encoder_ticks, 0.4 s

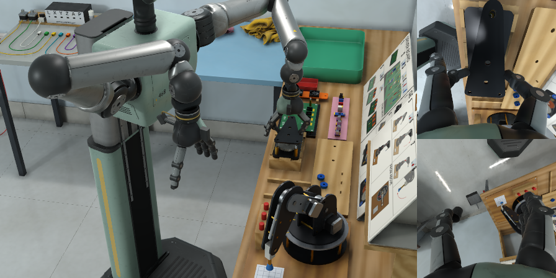R joints 158 51 -131 125 -83 39 61, 400 -295 396, 1 -1 -100, 0 100 -1, 126, tips 0 -75 145, 23 74 147, 0 74 147, -23 74 147. L joints 99 76 -116 129 -74 -9 -20, 362 356 101, 0 -1 -100, 94 33 0, 59, tips 0 40 140, 23 -84 143, 0 -37 140, -23 -77 145. Torso joints 743. Camera 1134 -1301 1353, -46 68 -57, 84 54 -4
3845,2634,553,3476,1104,2496,2747,126,0,-75,145,23,74,147,0,74,147,-23,74,147,3170,2911,731,3512,1204,1946,1826,59,0,40,140,23,-84,143,0,-37,140,-23,-77,145,743

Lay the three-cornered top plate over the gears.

3851,2630,556,3469,1097,2505,2741,126,0,-75,145,23,74,147,0,74,147,-23,74,147,3174,2912,736,3519,1195,1951,1833,45,0,15,132,23,-89,140,0,0,127,-23,-77,146,737
